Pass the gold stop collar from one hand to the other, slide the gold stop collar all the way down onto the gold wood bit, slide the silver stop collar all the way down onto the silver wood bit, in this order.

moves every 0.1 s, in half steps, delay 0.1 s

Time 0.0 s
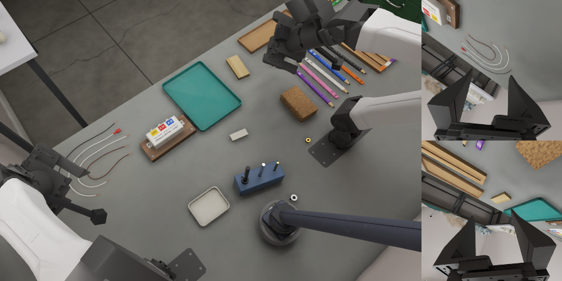C564 R544659396463582545480540411075 L420658304486586549445535424075

hold
R494494499494502499500
R485486494486504497460
R471486482474510496460
R458496462461516492460
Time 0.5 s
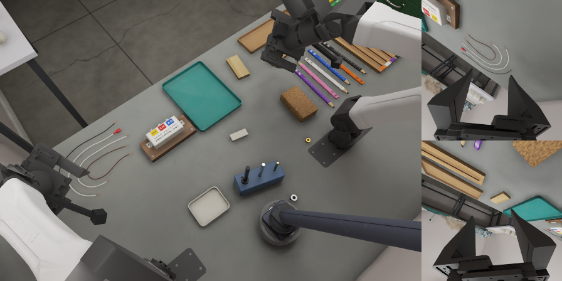C564 R542658395466586539478533408054 L420658304486586549445535424075

R460510438450522485471
R474520417445528480500
R495524398447534474500
R514522388450536471500
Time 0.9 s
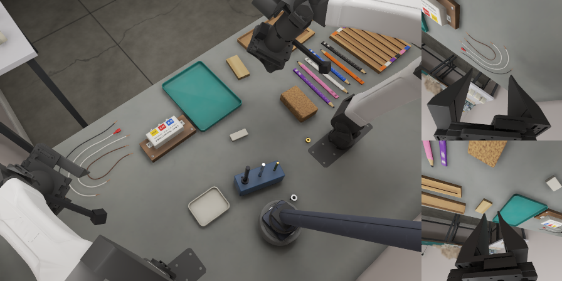C564 R538661380482598512465505407025 L420658303486586549445535424075

R533520387456536468500
R547520390463534466500
R560524395470532463500
R568528402474528463500
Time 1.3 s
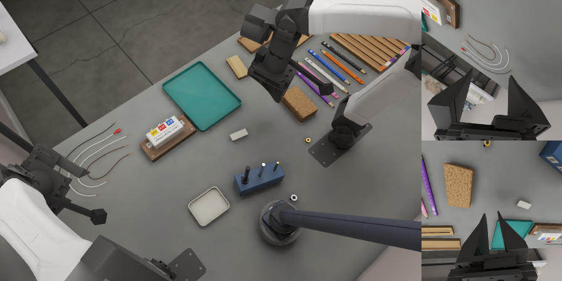C564 R546664360504599489445493417025 L420658304486586549445535424075

R568532418478522464500
R559534437484518467500
R546536458488512472500
R532536473491506477500
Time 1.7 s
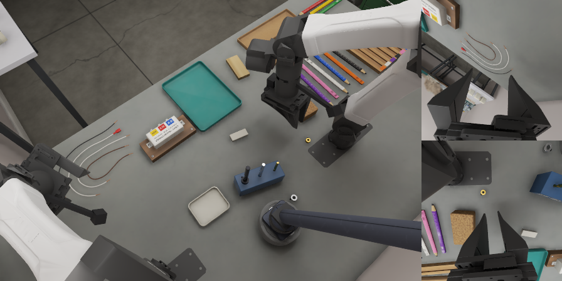C564 R557671348523594477434498425025 L420658304486586549445535424075

R519528484493504486500
hold
hold
hold
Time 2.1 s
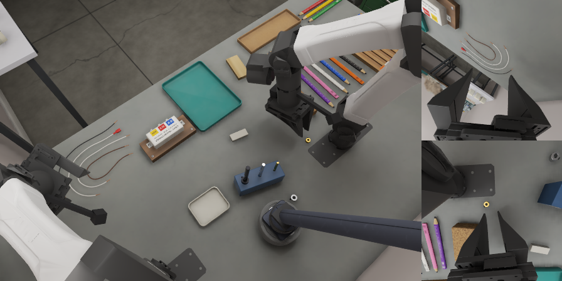C564 R559674346529592474433500425025 L420658304486586549445535424075

hold
R509506496504514501500
R518512492510526502500
R527514490511534505500
R528518488511532505500
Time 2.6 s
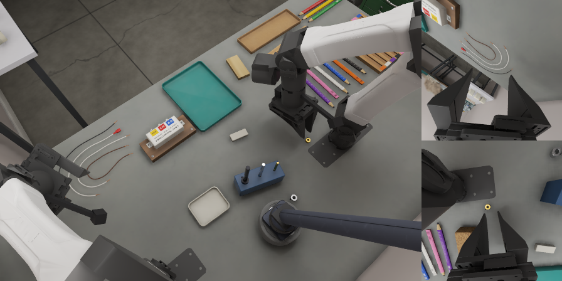C564 R562676345524594475424502435025 L420658303486586549445535424075

R523528491508524502500
R519538490502514499500
R512528495
R507514498500502498500
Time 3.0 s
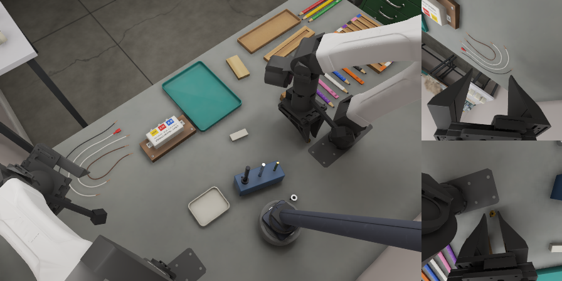C564 R566681344521595475418503443025 L420658304486586549445535424075

hold
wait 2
R498506500502500499500
R496510499502498499500
R496512499
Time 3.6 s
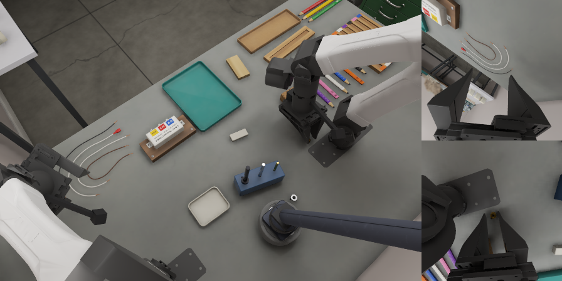C564 R565682344521595476418504443025 L420658303486586549445535424075

R500512500
hold
hold
hold
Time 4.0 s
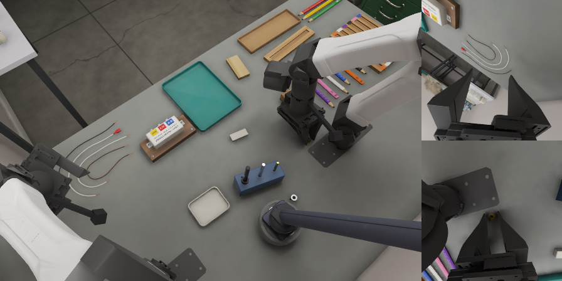C564 R565684344522595476418504443025 L420658304486586549445535424075

R500504500500500498485
hold
hold
R502502500500500500496
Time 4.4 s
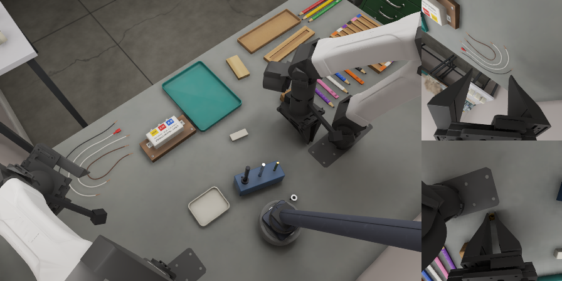C564 R565684344522595476418505443012 L420658304486586549445535424075

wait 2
R496488499502500500500 L505492514505512505500
R490474499501500502500 L511486530511526513460
R479462501501500511500 L522482551519544523460
R468458504501502521500 L534484569525558531468
R446456501497504534500 L549488576530568537500
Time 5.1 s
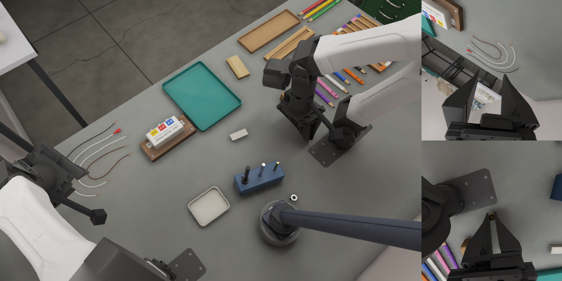C564 R563679344518595476418502443012 L423656310489580558428534439029

R426458498494504546500 L557492576534572537500
R410460498492502556500 L566490573535572540500
R402460498491502560500 L571488570537572540500
R399456501491500562500 L577484563539570541500
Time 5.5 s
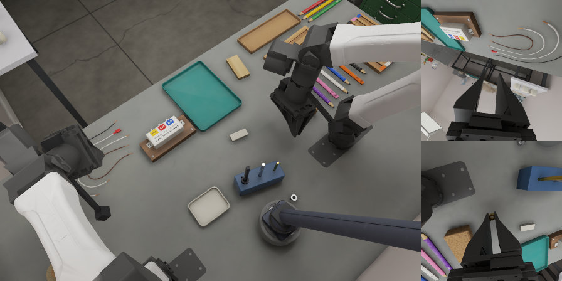C564 R549672343488595472420474445012 L433654324502565576403521485028

R396452502490496565500 L582482558541570541500
R400446505491492566500 L590480550543568542500
R404442504491490566500 L595480541543566540500
R410436504493486566500 L601478532546564539500
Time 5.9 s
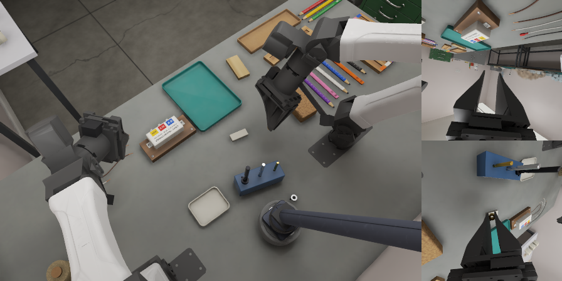C564 R530663343453581465439441447012 L449651335523546586405492530028

R417430502495482567500 L607476525548564539500
R426428500498480565500 L613474516550562538500
R437428496499480562500 L614472506551560536500
R448434493500478556500 L614472496554558532500
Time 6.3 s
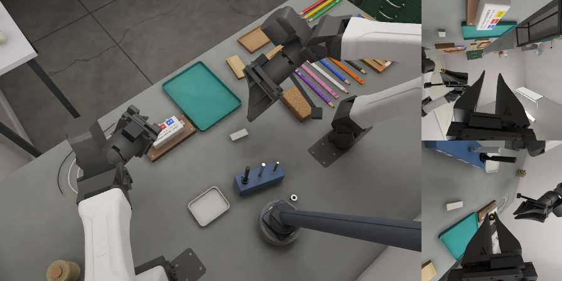C564 R515651343429554455474420445012 L469646340549528583430457556028

R461446492501480546500 L611474487552552530500
R469464492500486531500 L600478482546544522500
R476478490499490520500 L587478481537536518500
R484490490 L567484486526526511500
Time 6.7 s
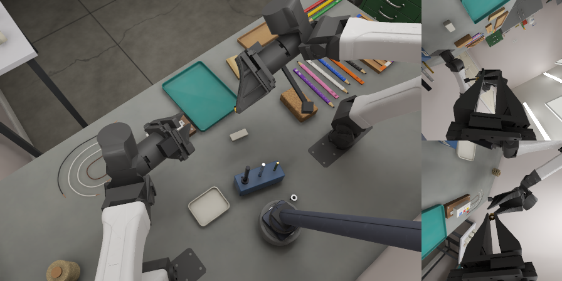C564 R508641341422534447502417444012 L488641338569514570458428556028

L550490490517516506500
L528496495510510502500
L513498497
hold
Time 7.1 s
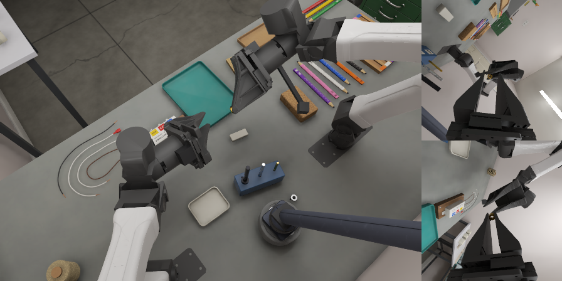C564 R506640341422532446505417444012 L496639336576510565466421552028

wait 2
L516492500500500498500
L533484500
L541482502501498496500
L540482506501498496500
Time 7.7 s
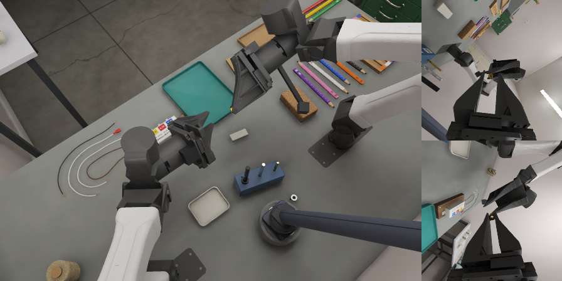C564 R506640341422532446505417444012 L500638336576510565466422552028

L539484510
L538486512
L532490510
L523492508
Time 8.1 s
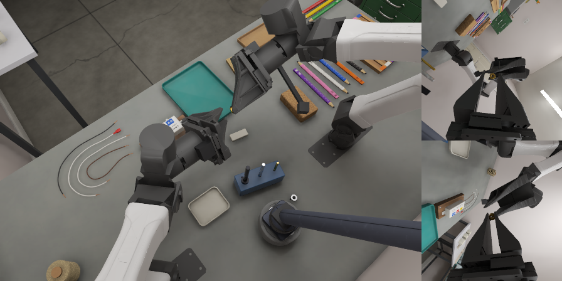C564 R506640341422532446505417444012 L507636338575509565464422552028

hold
L505494503
hold
hold
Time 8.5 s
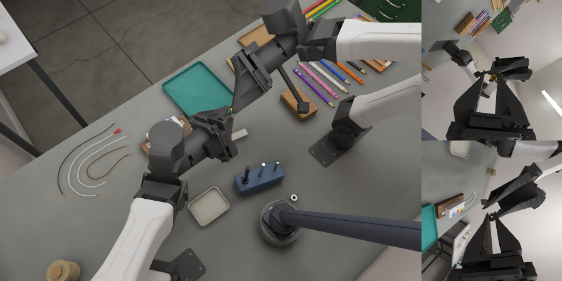C564 R506640341422532446505417444012 L509636338575509565464422552028

hold
L498490508
L498486510
L504486507
L507492504
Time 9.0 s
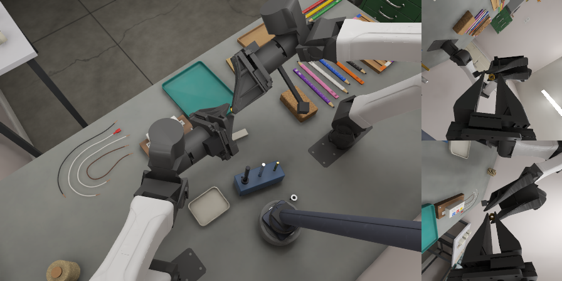C564 R506640341422532446505417444012 L509635339576508565464422552028

hold
L504498501
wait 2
L506502500
L507506498498500500500
L507506498
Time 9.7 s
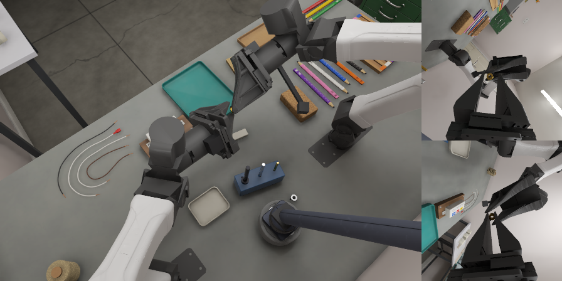C564 R506640341422532446505417444012 L509634340575509566464422551028

hold
hold
L507506498498502500481
hold
hold
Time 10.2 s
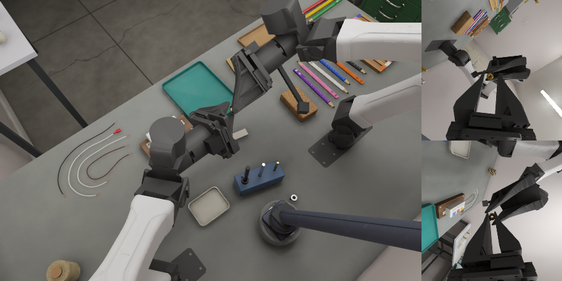C564 R506640341422532446505417444012 L509635339575509566464423552012

hold
hold
L506500500502502500496
hold
hold
R499498496500498502511
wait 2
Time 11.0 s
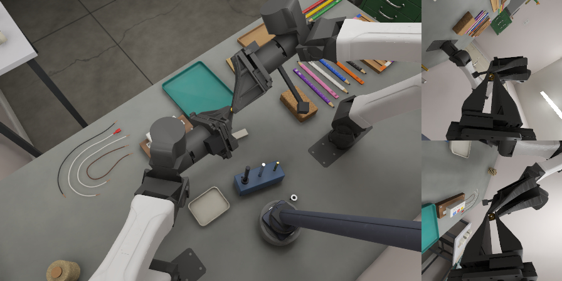C564 R506640341422532447505418444023 L509635339575509566464423552012

R501500494
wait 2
R505500495 L503500497
R511498499 L497502495
R519498507 L496506499498500501500
R526496521500502500500 L500510506492500506500
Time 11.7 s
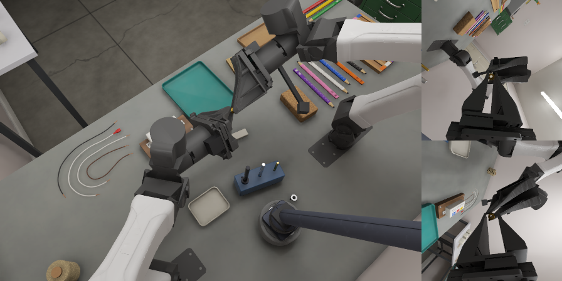C564 R507640341422532446506418444023 L509636339575510565464423553012

R523496547500514500500 L511520515483498516500
R513494578500526500500 L527528525472498528500
R501496593500534502500 L544536522467498539500
R494496587501534502500 L555544512465500547500
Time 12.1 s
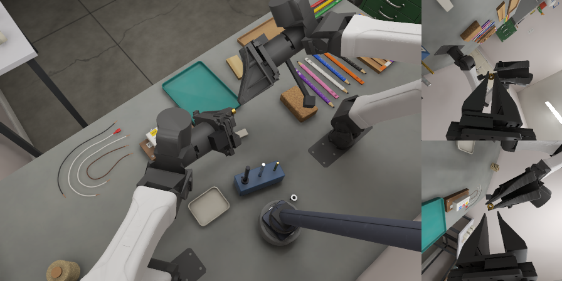C564 R510640352416532456498417444023 L512641342572528563473427563012

R493498568501526502500 L554548497468504554500
R495502552500520500500 L551546486471508557500
R495504536498514500500 L545538476475510560500
L543532468478514562500
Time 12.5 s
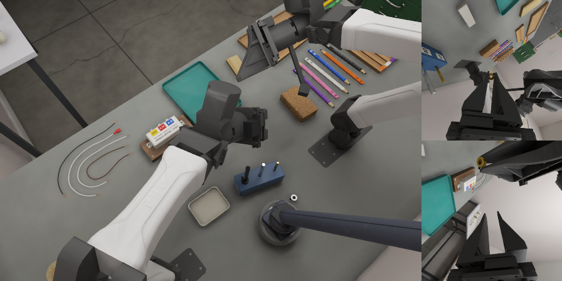C564 R509640364410532470489418444023 L522649341558562552498437577012

L540524463483518566500
L534516457487522567500
L528506454491524568500
L525500451493528568500
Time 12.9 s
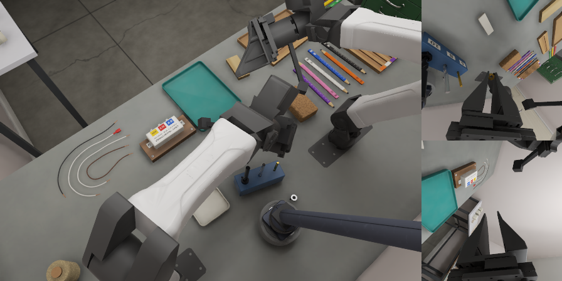C564 R509640365409531472489417445023 L529654334531587538531452582012

L524494453497530567500
L522488456500532566500
L520484462501532560500
L519484468501528552500
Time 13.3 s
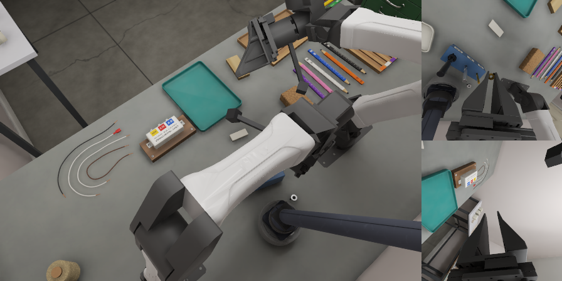C564 R509640365409531472489417445023 L533652325498594533563475574012

L517490475502522542500
L513498483500516531500
L509502490501510519500
L505502495
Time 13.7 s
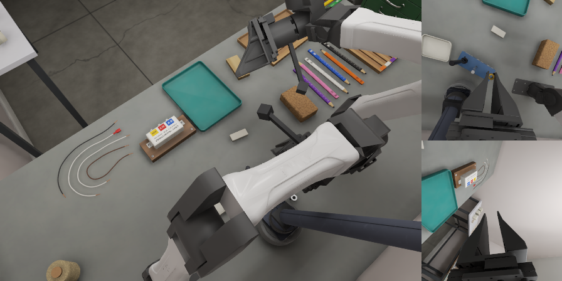C564 R509640365409531472489417445023 L536651321479591535576493564012

L504500499501502504500
hold
hold
hold
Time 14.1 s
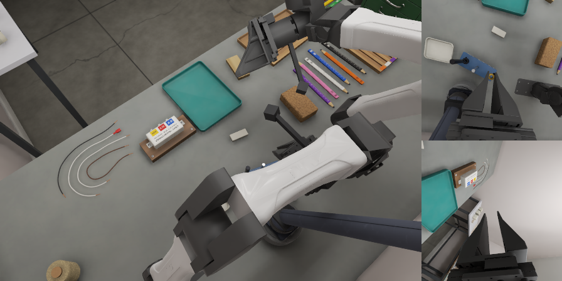C564 R509640365409531472489417445023 L536651320477591535577495564012

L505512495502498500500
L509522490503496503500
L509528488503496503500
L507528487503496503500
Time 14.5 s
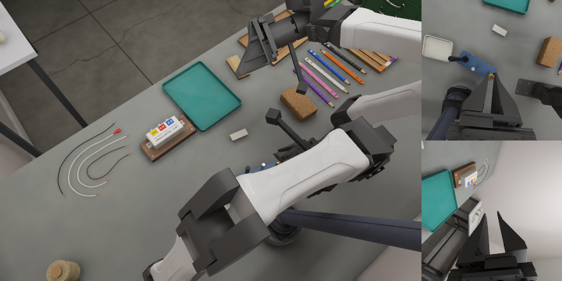C564 R509640365409531472489417445023 L537654319476590536576494565012

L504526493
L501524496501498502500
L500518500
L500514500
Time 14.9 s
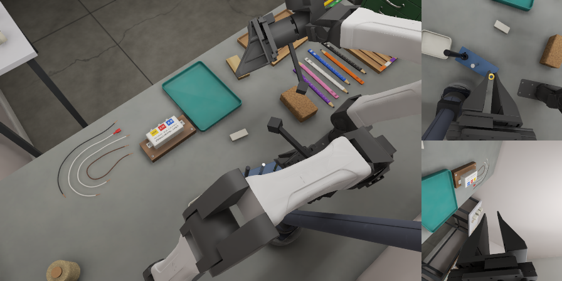C564 R509640365409531472489417445023 L538658318475590536575494566012

hold
hold
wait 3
L500502500502502500500
L500502500504504501500
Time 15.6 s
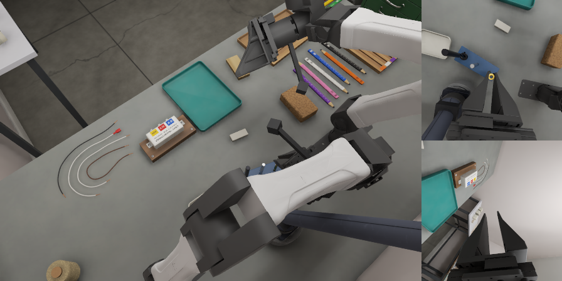C564 R509640365409531472489417445023 L538659318476590536575494566012

L500504500
L500508500
L500510498498500500500
L503510495498500500500
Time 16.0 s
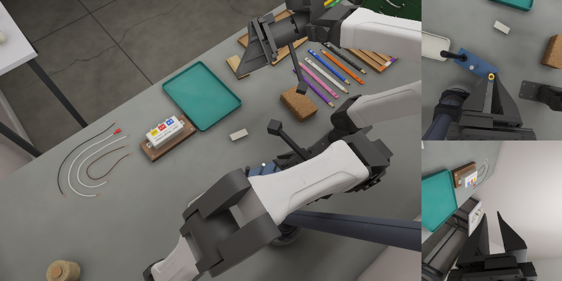C564 R509640365409531472489417445023 L537660318475589538576494565012

L504514493
L501518496
L500522498
L498526500
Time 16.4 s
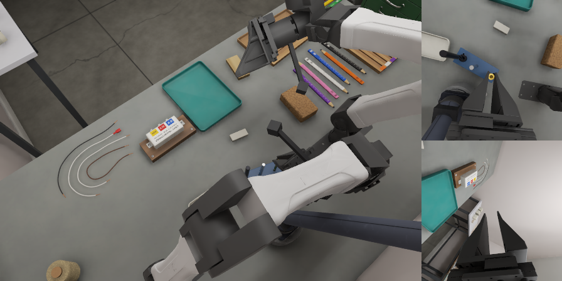C564 R509640365409531472489417445023 L537660319475589539576493565012

L500526498
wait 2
L502520500494498499500
L506514500495498497500
L511514499
L516514496
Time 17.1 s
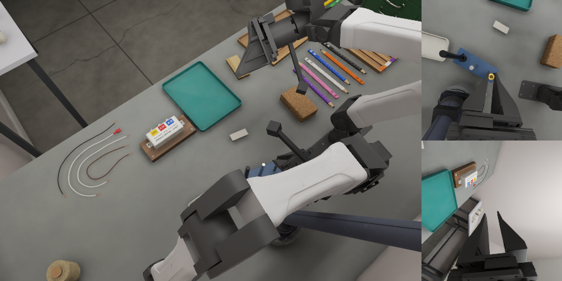C564 R509640365409531472489417445023 L537660318476589539576492565012

L514516495
L509520496
L507526498
L506532500495500497500
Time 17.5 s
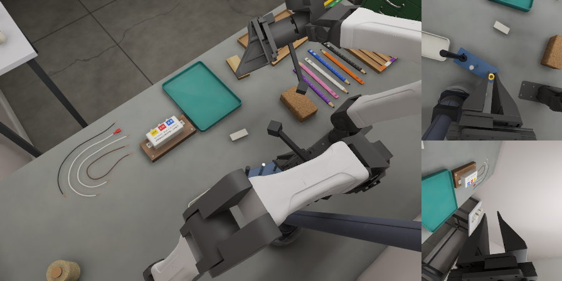C564 R509640365409531472489417445023 L537660318475589539575493565012

L507532498
L507532498
hold
hold
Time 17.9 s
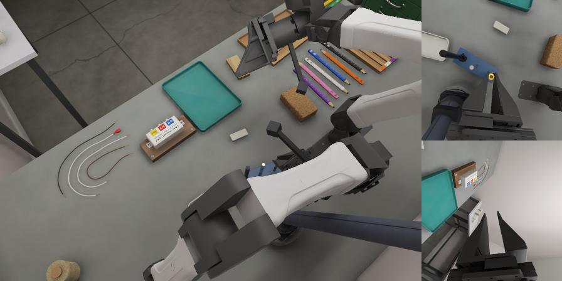C564 R509640365409531472489417445023 L538660318476589539576492565012

L508530494
L509528490492502498500
L509526490
L509526488
L509524488
hold
L510526486
L510528486
hold
L510528486490500498500
hold
L510528486
hold
L512528485490502498500
L515526481
L515526481489502495500
L518524480
L518524478489504495500
L520524478
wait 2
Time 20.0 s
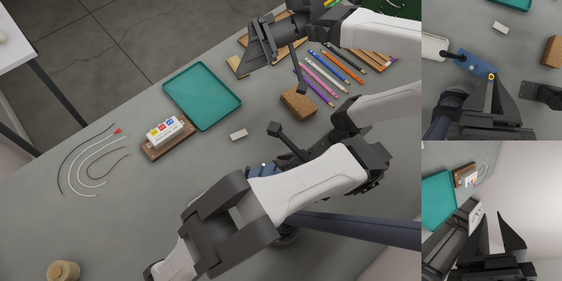C564 R509640365409531472489417445023 L538660318476588540576492564012

L520520478489504493500
L522516479
L522514479
L522512479492504492500
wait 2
L513516483494498499500
L507520489501494504500
L507524489502492507500
L506526491502490507500
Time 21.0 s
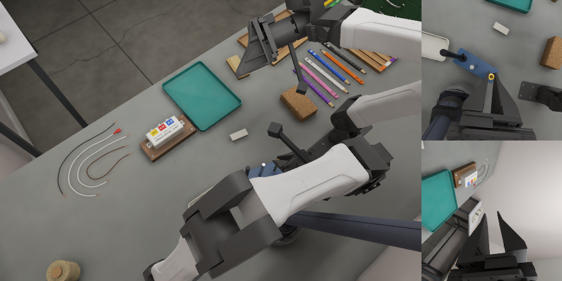C564 R509640365409531472489417445023 L538660318472586542575492566012

L508526494500488506500
L507528496500488506500
L507528496500490506500
L507526496499492504500
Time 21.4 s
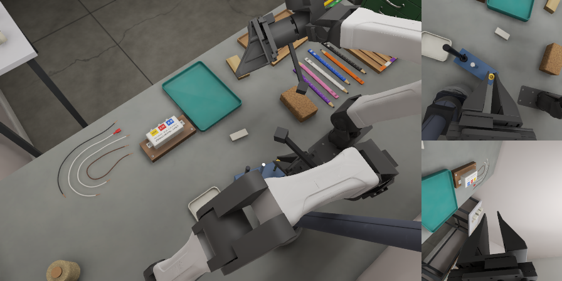C564 R509640365409531472489417445023 L538660318465583544571493570012

L507526496498494501500
L507526496
hold
hold
